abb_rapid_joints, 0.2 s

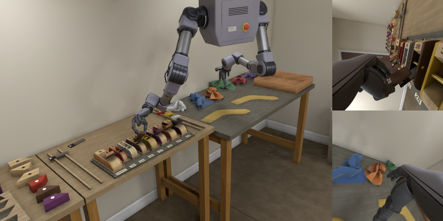R joints -29 -4 127 158 57 -161, 330 -196 1022, 7 -13 -99, 94 -32 11, 96, tips 15 -12 123, 26 105 124, 5 106 125, -16 106 122, -40 102 103. L joints -44 31 90 -13 -100 96, -46 587 977, -74 12 -66, 4 -97 -22, 21, tips 16 -28 124, 22 -64 126, 5 -63 125, -12 -43 55, -28 -40 51. Torso joints 787. Base. Camera -1430 1008 1698, 85 -35 -39, -41 -91 -6
T_ROB_R: MoveAbsJ [-29.4,-4.0,126.7,157.8,57.4,-160.6], vmax, fine, tool0;
T_ROB_R: g_MoveTo 96.0;
T_ROB_R: Set_thumb [15.0,-12.1,123.1];
T_ROB_R: Set_index [25.9,105.4,124.4];
T_ROB_R: Set_middle [5.0,106.3,125.3];
T_ROB_R: Set_ring [-16.1,106.2,121.7];
T_ROB_R: Set_little [-39.7,102.0,103.2];
T_ROB_L: MoveAbsJ [-43.9,30.7,90.1,-13.3,-99.8,95.7], vmax, fine, tool0;
T_ROB_L: g_MoveTo 20.9;
T_ROB_L: Set_thumb [16.0,-27.6,124.0];
T_ROB_L: Set_index [22.0,-64.0,125.6];
T_ROB_L: Set_middle [5.0,-63.0,125.1];
T_ROB_L: Set_ring [-11.8,-43.1,55.5];
T_ROB_L: Set_little [-27.8,-40.2,51.1];
Set_torso [786.7];
Set_base [0.0,0.0,0.0];

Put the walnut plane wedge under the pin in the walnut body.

T_ROB_R: Set_thumb [15.0,-12.0,123.1];
T_ROB_L: MoveAbsJ [-42.9,30.2,87.6,-13.7,-99.9,98.3], vmax, fine, tool0;
T_ROB_L: g_MoveTo 6.3;
T_ROB_L: Set_thumb [22.3,-76.6,95.0];
T_ROB_L: Set_index [19.9,-34.6,112.3];
T_ROB_L: Set_middle [5.0,-37.5,111.1];
T_ROB_L: Set_ring [-11.6,-42.7,55.9];
T_ROB_L: Set_little [-27.6,-40.3,51.1];
